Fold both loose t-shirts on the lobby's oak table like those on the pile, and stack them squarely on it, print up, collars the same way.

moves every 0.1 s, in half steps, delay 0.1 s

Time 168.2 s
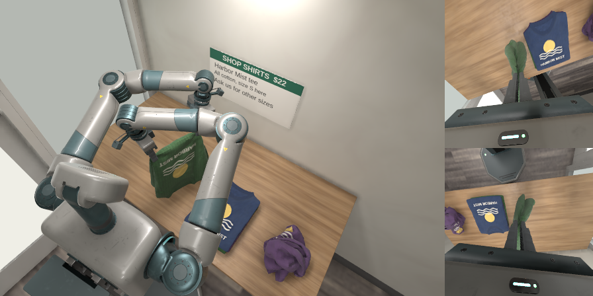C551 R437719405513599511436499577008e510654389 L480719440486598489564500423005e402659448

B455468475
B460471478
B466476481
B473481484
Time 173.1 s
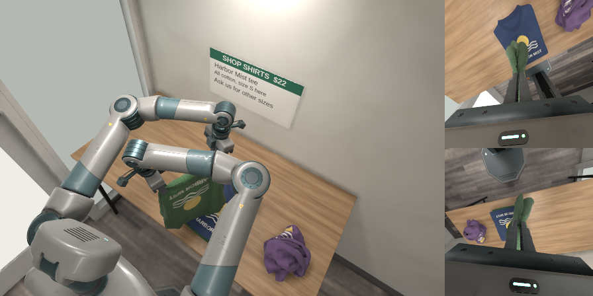C551 R451719371514599510444500583008e523654342 L496719401486599490556500417005e421660414

R533496492499482498500 L510498522500482500500
R541496491499478498500 L514498525499476498500
R550496492497472499500 L516496530497472499500
R557496493497470499500 L518496536497470499500
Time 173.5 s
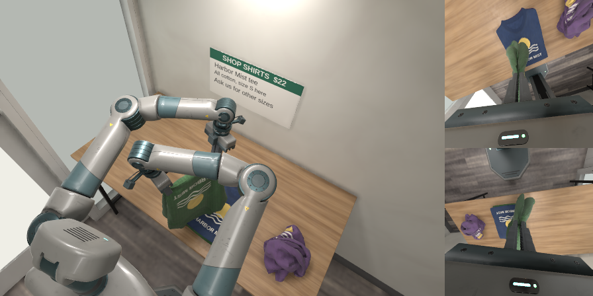C551 R456719370514598511436501577008e527655340 L498719405488598488564499424005e422660414

R564496493497466499500 L517496540499466498500
R571496495499464496500 L518496542499462496500
R578496496499460496500 L517496545499460496500
R581496499498458494500e572508452 L518496547499458496500
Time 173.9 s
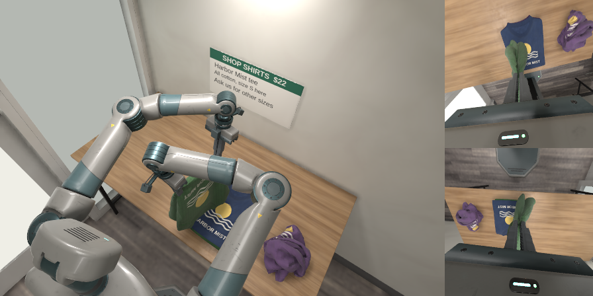C551 R467718370513598512422503563008e536658336 L501719412491598485578497437005e423661414

R587496504498456494500e574494440 L516496547499456496500
R592496506498454494500e571498439 L516494547498454494500
R595496509498454494500 L515494546500454494500
R596496511498454494500 L513494546500454494500
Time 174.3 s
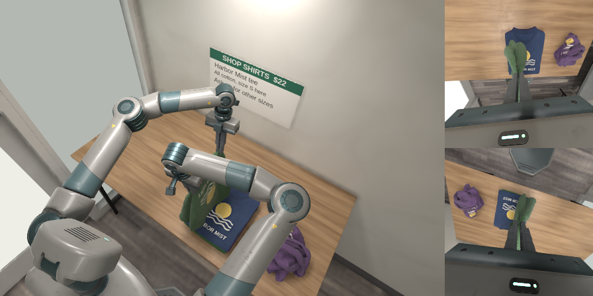C551 R481718371512598514410505542008e547658327 L504718420497598482591495458004e423662414

R596496517498454494500 L512496544500454494500
R598496521498454494500 L512496544500454494500
R596496523500454494500 L511496541500456494500
R593496527500456494500 L510496539500456494500
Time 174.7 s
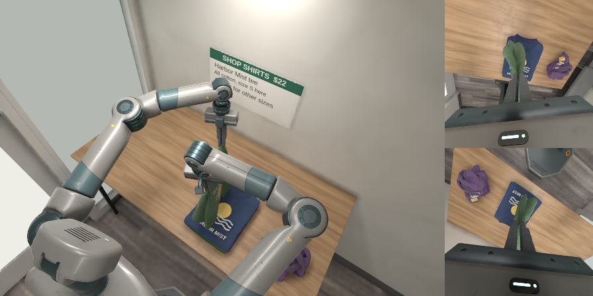C551 R496718374511598515402508518008e558661319 L506718428505598481598492482004e422663414

R590496530500458494500 L509496535500458494500
R586498534500460494500 L509496535500460494500
R580498536502462493500 L508496533500462494500
R574498538502466493500 L508498533502466493500e504498500
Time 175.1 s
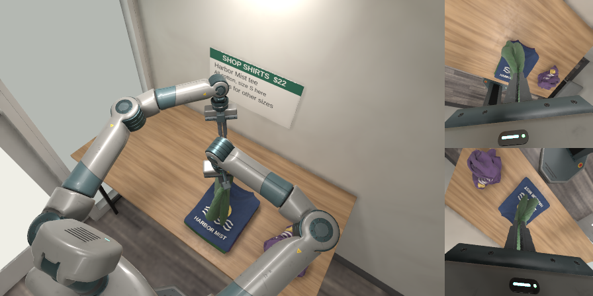C551 R509718378510598517401511498008e565666312 L508718433511598483599489502004e420663415

R571498540502468493500 L510498533502468493500
R567498543502470493500 L510498533502470493500
R569498547503470492500 L511498534502470493500
R568500551503470490500 L513500536503470492500
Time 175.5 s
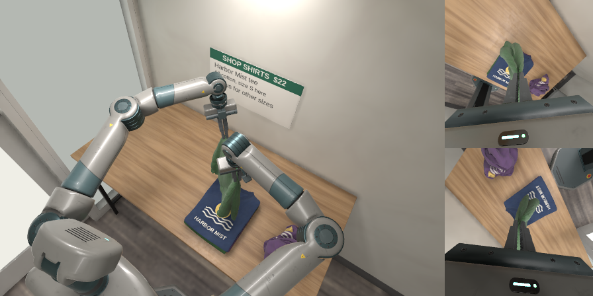C551 R522718386510598520404514478007e568669309 L510718440518597486596485522004e419663415

R572502556505468490500 L514502537503468490500
R572502560505468490500 L517502539505468490500
R573502564507468489500 L517502540505468490500
R575504568507468489500 L520502542507468489500
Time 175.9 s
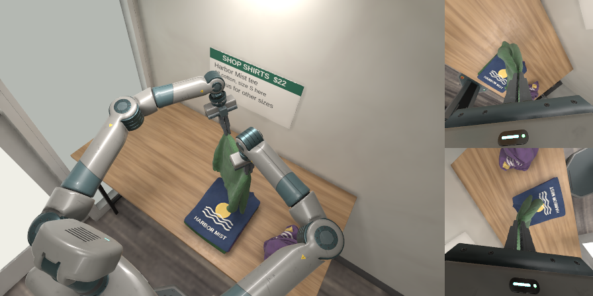C551 R532718394511597523409519464007e568671308 L512718445524597491591481536004e418663416

R576504570507468489500 L523502543507468489500
R576504572507468489500 L522504541507470489500
R572504573508470488500 L524504540507470489500
R572504573508470488500 L524504540507470489500
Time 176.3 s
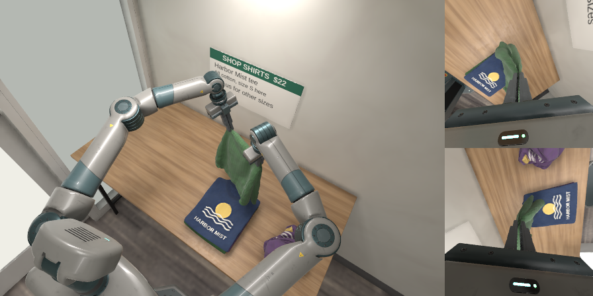C551 R546719407512595528419525447007e568673310 L516719453531595499581474553004e418664416

R568504573509472490500 L525504538509470490500
R567504571509472490500 L525504538509472490500
R562504568509474490500 L523506534509474490500
R559504565511474489500 L523506534507476491500
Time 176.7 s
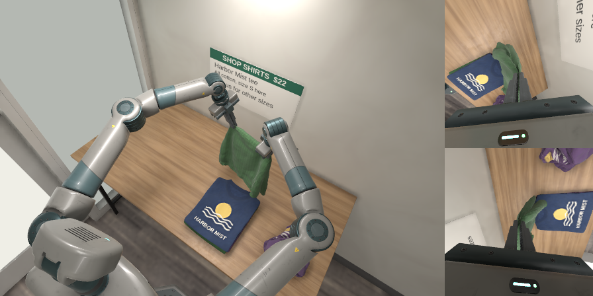C551 R556721418512594532428530437007e565675314 L520720459535593507571468562004e420665416

R554504563512476491500 L522504530508478493500
R548504559510478492500 L521504528508478493500
R543502552508482493500 L520502525508480493500
R537502548508484493500 L517502522507482495500
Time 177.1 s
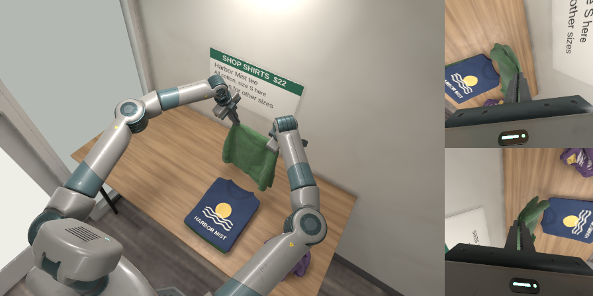C551 R565722428511592538439536430007e562677318 L524722465537591516562463570004e422666415

R530500540507486495500 L513502518507486495500
R525500531507488495500 L511500513505488496500
R519500523 L508500510
R512500515503494497500 L504500505504494499500
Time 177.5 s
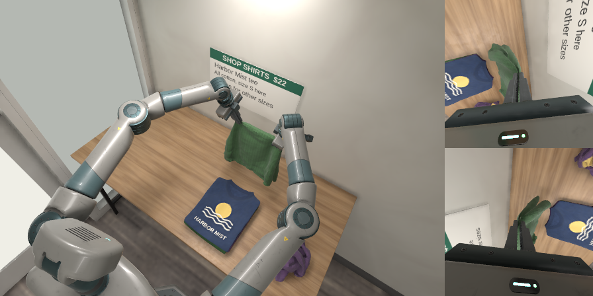C551 R572722436510590543446541426007e558678323 L527722469538590523554459574004e425666414

R505498507 L503498501502496499500
L499498498
hold
R499496496502500499500
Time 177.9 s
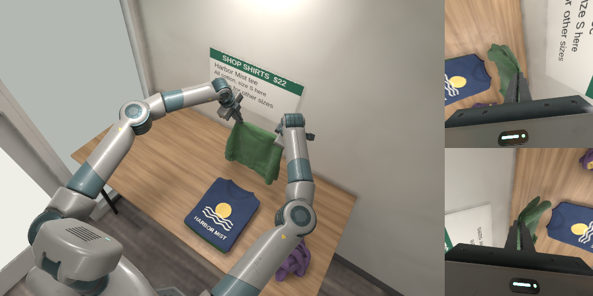C551 R573723438509590543448542425007e557678325 L528723470538589524552458574004e426667414

hold
hold
hold
hold
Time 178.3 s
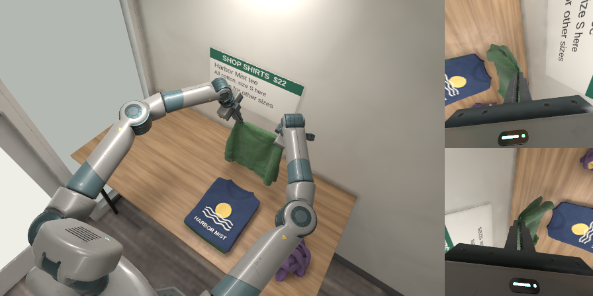C551 R573723438510589544448542426007e557678324 L528723470538589524552458574004e426667414

R496498495
L494496496
R496496495
hold
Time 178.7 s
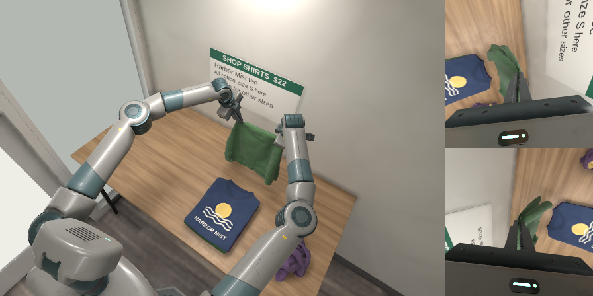C551 R573723438510589544448542426007e557678324 L528723470538589524552458574004e426667414

R496496495500498500500
hold
hold
hold
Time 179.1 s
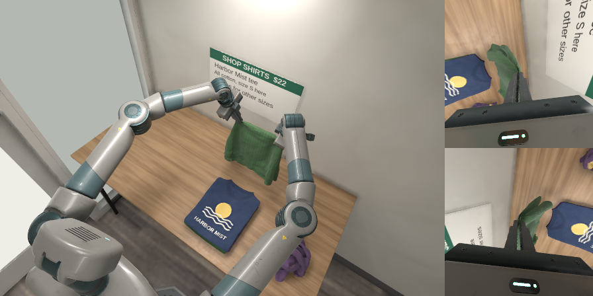C551 R573723438509589544448542425007e557678324 L527723470538589524552458574004e425666414

hold
hold
hold
hold
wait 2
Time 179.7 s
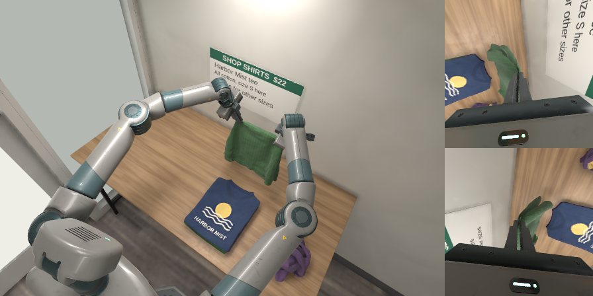C551 R573723438509589544448542425007e557678324 L527723470538589524552458574004e425666414

R500500500502500499500 L500502500502500499500
R504506505504500499500 L504506505503500497500
R509516512505500496500 L509516512505500496500
R513524518509500495500 L512524519509500495500
R517532523510500492500 L515532524510500492500
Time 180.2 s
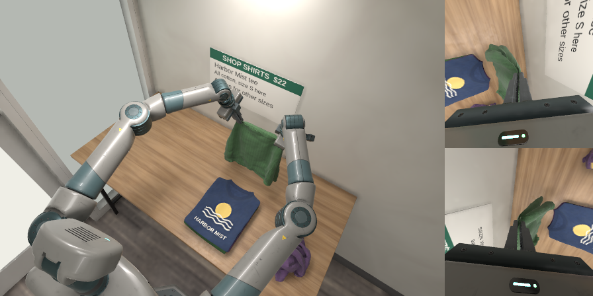C551 R574724439510589545449544426007e557679324 L529724471539589525551456574004e426667414

R521538526512500491500 L517538528512500491500
R521542526512500491500 L519542527512500491500
R518544525512500491500 L517544528512500491500
R514544520511500494500 L514544520510500492490
